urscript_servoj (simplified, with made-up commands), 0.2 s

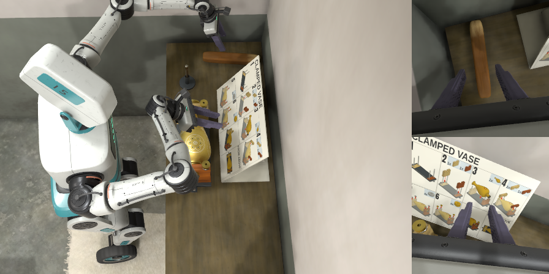R joints 108 4 -102 110 52 -93 102, 515 31 259, 81 -5 -58, 3 -99 14, 36. L joints 97 56 -104 62 -79 64 -9, 626 459 143, 35 -9 -93, -23 -97 0, 66. Torso joints 350. Base. Camera 317 -700 1769, 9 41 -91, 98 -18 2
right: servoj([1.8868, 0.0707, -1.7793, 1.9157, 0.9140, -1.6238, 1.7810])
right: rq_move(183)
left: servoj([1.6898, 0.9847, -1.8175, 1.0897, -1.3838, 1.1100, -0.1603])
left: rq_move(124)
set_torso([0.350])
set_base([0.000, 0.000, 0.0000])

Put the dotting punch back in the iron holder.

halt
